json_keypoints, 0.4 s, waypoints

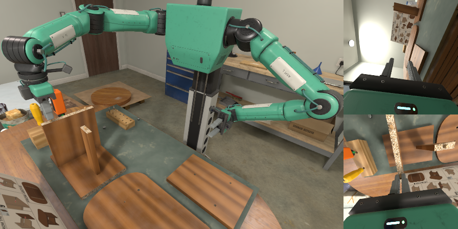R 790 -141 431, -1 0 -100, 8 100 0, 6. L 329 267 304, 100 -9 0, 0 -1 -100, 40. Base. Camera 970 473 772, -71 -47 -53, -59 81 6
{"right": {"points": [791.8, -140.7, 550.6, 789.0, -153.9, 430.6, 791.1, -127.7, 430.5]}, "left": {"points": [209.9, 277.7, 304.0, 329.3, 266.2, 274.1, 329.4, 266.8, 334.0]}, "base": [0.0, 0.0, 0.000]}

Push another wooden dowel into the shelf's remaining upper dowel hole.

{"right": {"points": [790.7, -140.3, 549.3, 787.9, -160.3, 429.2, 791.1, -119.2, 429.4]}, "left": {"points": [210.0, 278.0, 304.0, 329.5, 266.6, 274.1, 329.5, 267.2, 334.0]}, "base": [0.0, -0.1, 0.000]}
